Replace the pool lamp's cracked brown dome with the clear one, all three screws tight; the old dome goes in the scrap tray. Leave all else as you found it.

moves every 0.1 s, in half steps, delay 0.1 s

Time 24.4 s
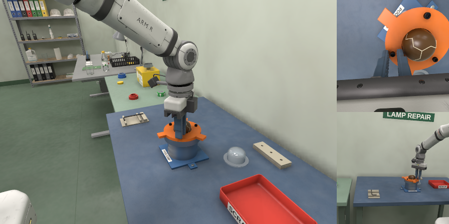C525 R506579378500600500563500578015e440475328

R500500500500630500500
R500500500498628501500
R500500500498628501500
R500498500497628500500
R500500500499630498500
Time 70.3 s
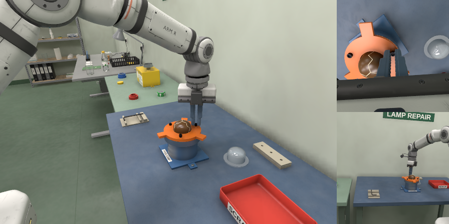C525 R520578394500600500600500505008e451487338

R500498500501380502500
R500498500501380502500
R500498500502380499500
R500498500502380499500
R499498498500380500500
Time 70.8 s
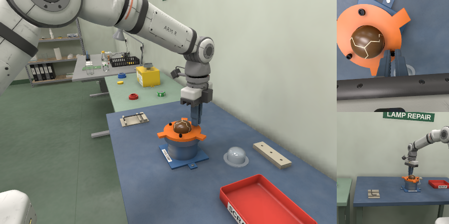C525 R520578394500600500546500589008e451488338

R499500498500380500500
R499500498500378500500
R499500498501380502500
R499500498501380502500
R499498498500380500500
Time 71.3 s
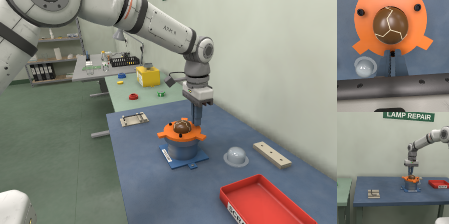C525 R520578394500600500446500584008e451488338

R499498498500378500500
R499500498500380500500
R499500498502380499500
R499500498502380499500
R499500498500380500500
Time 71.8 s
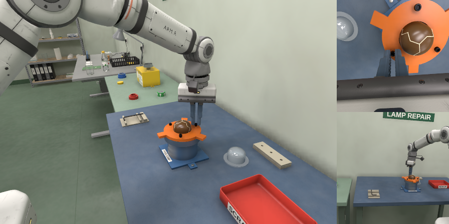C525 R520578394500600500400500495008e451487338

R499500498500380500500
R499500498500380500500
R499500498500378500500
R499500498500378500500
R500500500503380500500
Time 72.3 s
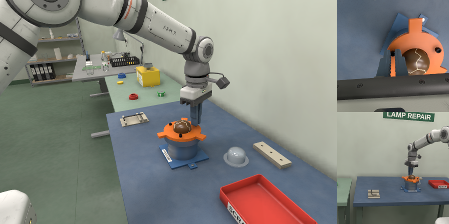C525 R520578394500600500455500411008e451488338

R500498500501406502500
R502496499500450500500
R500494500500478500500
R500496500502484499500
R500498500502466499500
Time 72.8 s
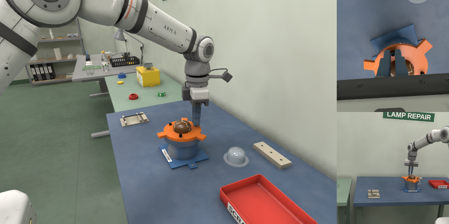C525 R520577394500600500510500400008e451487338

R500500500500442500500
R500498500500440500500
R500500500500466500500
hold
hold
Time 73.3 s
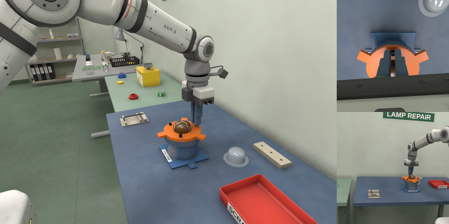C525 R520577394500600500543500410008e451487338

R500500500500500500500
hold
R500500500500496500500
R500502500500492500500
R500502500500492500500
R500502500500492500500
hold
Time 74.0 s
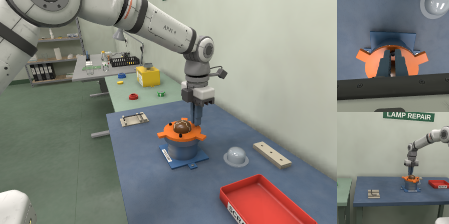C525 R520578394500600500548500412008e451488338

hold
hold
R500500500500500500510
R500500500500500500508
hold
hold
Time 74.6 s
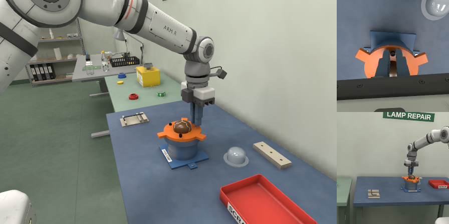C525 R520578394500600500549500413016e451488338

hold
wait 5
R499488498500512500500
R499464498500534500500
R496452501500562500500
R488458501500590500500
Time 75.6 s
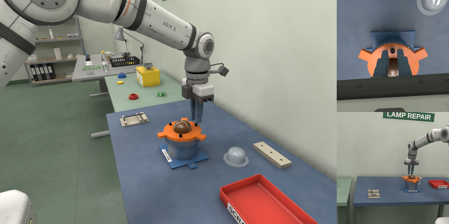C525 R519572394500600500529500404016e450486337

R480476503500608500500
R471488505498616501500
R464494506498616501500
R461498508497616500500
R458500508497616500500
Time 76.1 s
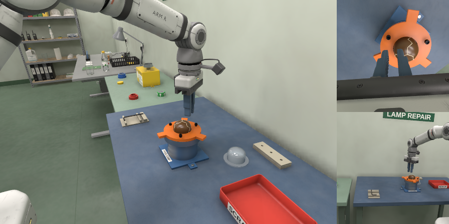C525 R512569395500600500437500422016e445482336

R456500509498616501500
R458500508500616500500
R459500506500616500500
R464504506500616500500
R471512505498616501500
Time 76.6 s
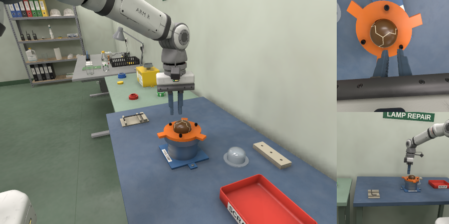C525 R502570397500600500401500512016e439478336

R481522505498616501500
R488534501498616501500
R497536500500596500500
R499532498500560500500
R500522500500528500500
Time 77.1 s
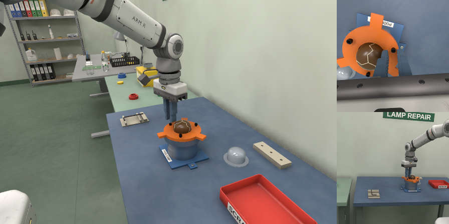C525 R499577397500600500443500582016e439479337

R500516500500510500500
hold
hold
R500500500
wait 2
R500500500500500500484
R497500500500492500500
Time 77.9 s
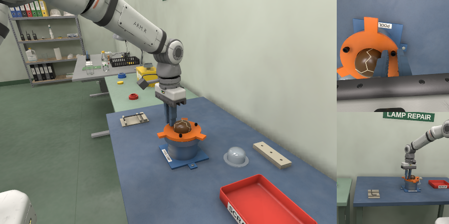C525 R499579398500600500447500585016e439479338

R497500500500450500500
R499500498500404500500
R499500498500376500500
R500500500501372502500
R500500500501372502500
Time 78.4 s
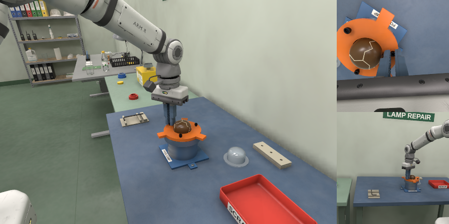C525 R499579398500600500406500535008e439479338

R500500500502372499500
R500500500502370499500
R500500500502370499500
R500500500500370500500
R500500500500372500500
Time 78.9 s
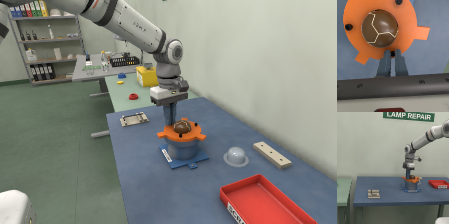C525 R499579398500600500428500431008e439479338

R500500500500372500500
R500500500503370500500
R500500500503370500500
R500500500503380500500
R500500500500422500500
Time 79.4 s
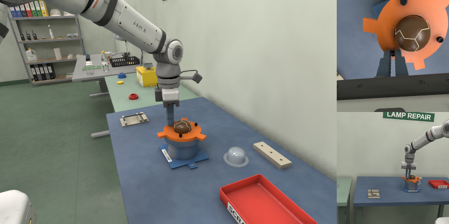C525 R499579398500600500531500405008e439479338

R500500500500466500500
hold
hold
R500500500500500500510
R500500500500500500507
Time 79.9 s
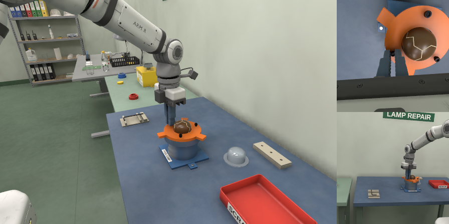C525 R499579398500600500553500415008e439479338

hold
hold
R500500500500510500500
R500500500500550500500
R500500500500596500500
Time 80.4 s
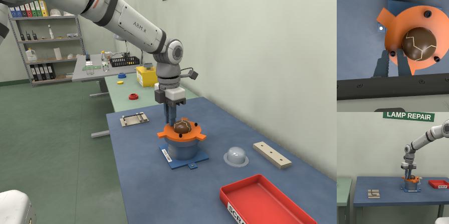C525 R499579398500600500549500413015e439479338

R500500500500622500500
R500498500499628498500
R500500500497630500500
R500500500498630501500
R500500500500628500500
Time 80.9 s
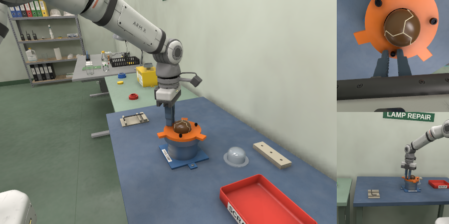C525 R499579398500600500448500415015e439479338

R500498500500628500500
R499498498498628501500
R500500500498630501500
R500500500497630500500
R500500500499628498500
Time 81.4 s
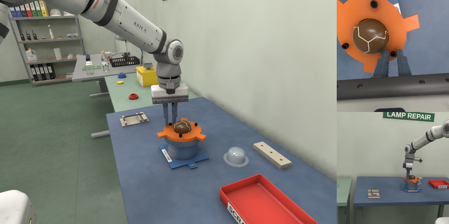C525 R499579398500600500400500510015e439479338

R499500498500628500500
R499500498500630500500
R500500500498630501500
R500500500498628501500
R500500500500628500500
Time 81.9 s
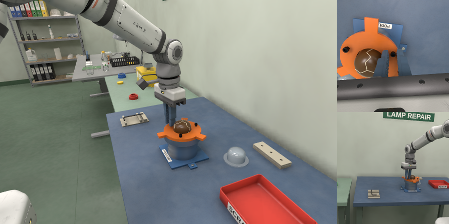C525 R499579398500600500465500594015e439479338

R500498500499628498500
R500498500499630498500
R500500500498630501500
R500500500500628500500
R500500500500628500500
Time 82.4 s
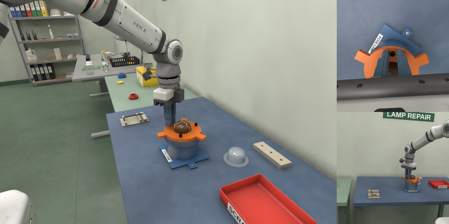C525 R499579398500600500570500572015e439479338

R500500500500628500500
R500500500500630500500
R500500500498630501500
R497498500497620500500
R499498498499578498500
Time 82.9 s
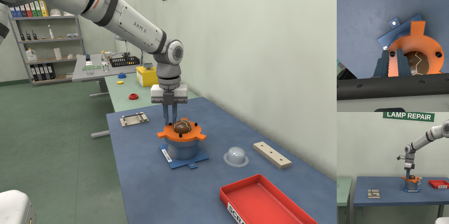C525 R499579398499600500595501469015e439479338

R500498500500534500500
R500500500
R500502500500500500500
R500500500
R500498500500498500485
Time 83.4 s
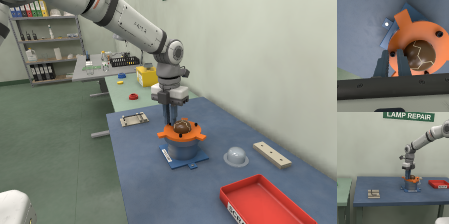C525 R499579398500600500585500447015e439479338

hold
R500500500500500500500
hold
hold
hold
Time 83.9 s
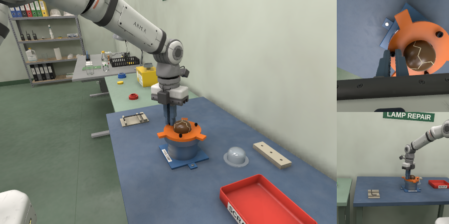C525 R499579398500600500585500447009e439479338

R500500500500474500500
R500498500500426500500
R500498500502388499500
R500498500502374499500
R500498500501372502500
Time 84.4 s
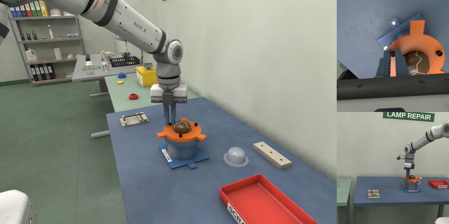C525 R499579398500600500600500510009e439479338

R500498500501370502500
R500498500501370502500
R500498500502370499500
R500498500502372499500
R500498500502372499500
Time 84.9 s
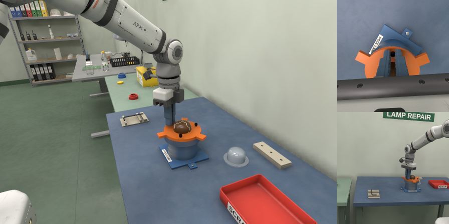C525 R499579398500600500534500594009e439479338

R500498500500372500500
R500498500500370500500
R500500500501370502500
R500500500501370502500
R500498500503372500500
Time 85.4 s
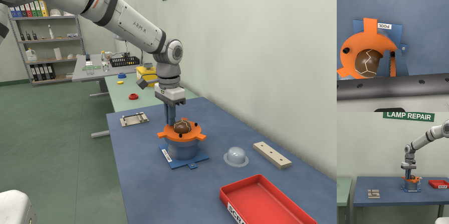C525 R499579398500600500430500572009e439479338

R500498500503372500500
R500498500503372500500
R500500500500370500500
R500500500502370499500
R500500500502372499500
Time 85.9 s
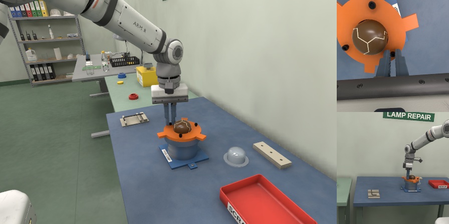C525 R499579398500600500405500468009e439479338

R500500500501372502500
R500498500500372500500
R500498500500370500500
R500500500502370499500
R500500500503370500500
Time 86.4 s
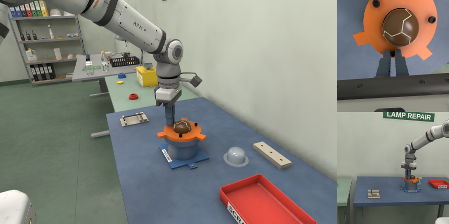C525 R499579398500600500487500401009e439479338

R500500500501372502500
R500500500500398500500
R500500500500446500500
hold
hold
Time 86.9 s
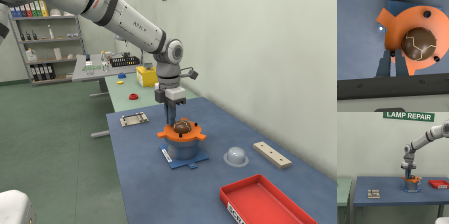C525 R499579398500600500553500415009e439479338

hold
R500500500500500500510
R500500500500500500507
hold
hold
R499498498500526500500
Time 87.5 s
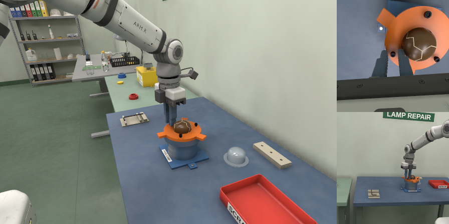C525 R499579398500600500553500415016e439479338

R499498498500574500500
R500498500500612500500
R500500500500626500500
R500500500499628498500
R500500500497630500500
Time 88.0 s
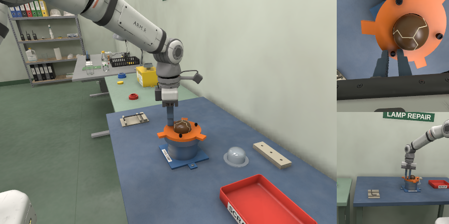C525 R499579398500600500480500402016e439479338

R500500500498630501500
R500500500500630500500
R499500498499628498500
R499498498499628498500
R500500500498628501500
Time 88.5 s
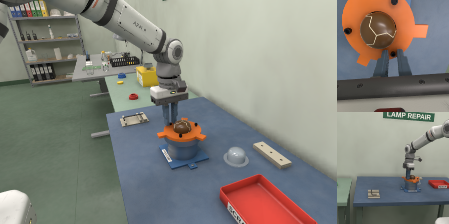C525 R499579398500600500403500476016e439479338

R500500500500630500500
R500500500500630500500
R500500500500630500500
R500500500498628501500
R500500500498628501500
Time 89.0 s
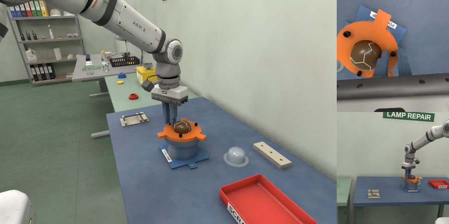C525 R499579398500600500436500577016e439479338

R500498500500628500500
R500498500500630500500
R500500500500630500500
R500500500498628501500
R500500500498628501500
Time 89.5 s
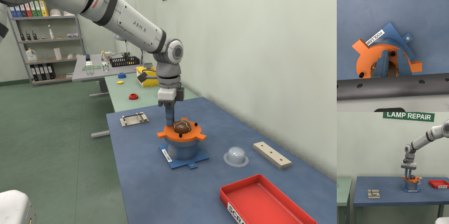C525 R499579398500600501542500591016e439479338

R500500500497628500500
R500500500499630498500
R497498500499630498500
R499498498500630500500
R500500500500628500500
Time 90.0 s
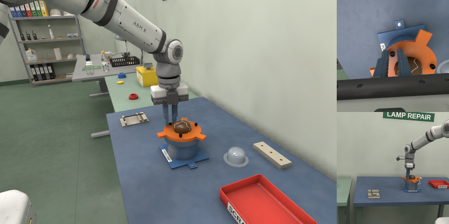C525 R499579398500600500600500502016e439479338

R500500500500602500500
R500500500500554500500
hold
hold
hold
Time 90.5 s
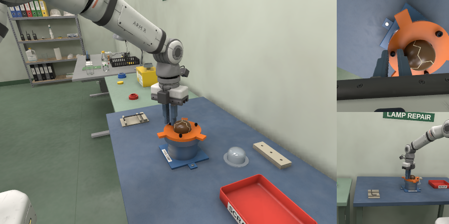C525 R499579398500600501585500447016e439479338

R499498498500500500485
hold
hold
R500500500
hold
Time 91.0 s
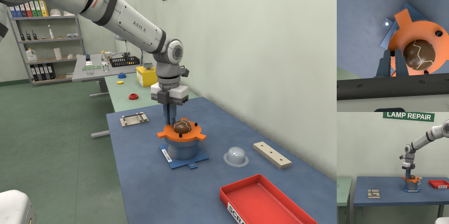C525 R499579398500600501585500447008e439479338

hold
R500500500500492500500
R500500500500450500500
R500500500500404500500
R500500500500378500500
R500500500502372499500
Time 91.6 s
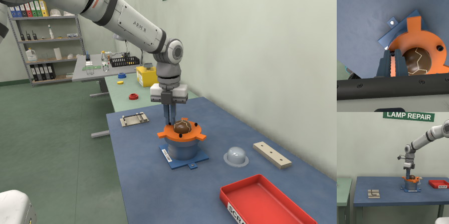C525 R499579398500600500600500499008e439479338

R500500500502370499500
R500500500501370502500
R500500500500372500500
R500500500500372500500
R500500500500372500500
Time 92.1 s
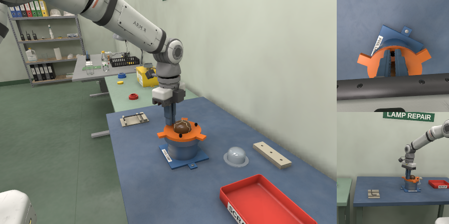C525 R499579398500600500545500589008e439479338

R500500500501370502500
R500500500501370502500
R500500500501372502500
R500500500502372499500
R499500498502372499500
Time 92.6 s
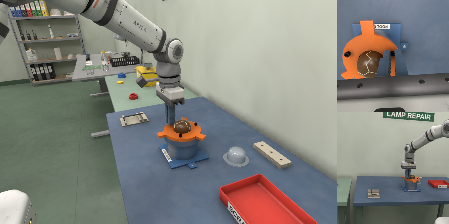C525 R499579398500600500439500579008e439479338

R499500498502370499500
R499500498500370500500
R499500498500370500500
R500500500500372500500
R500500500500372500500
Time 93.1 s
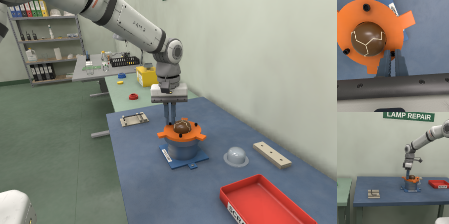C525 R499579398500600500402500479008e439479338

R500500500500372500500
R500500500501370502500
R500500500501370502500
R500500500503372500500
R500500500502372499500
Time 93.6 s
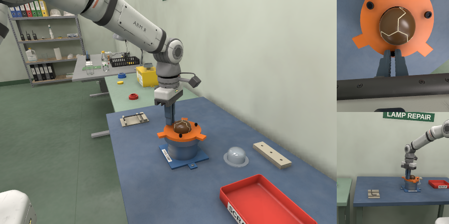C525 R499579398500600500476500403008e439479338

R500500500502372499500
R500500500502378499500
R500500500500420500500
R500500500500466500500
hold
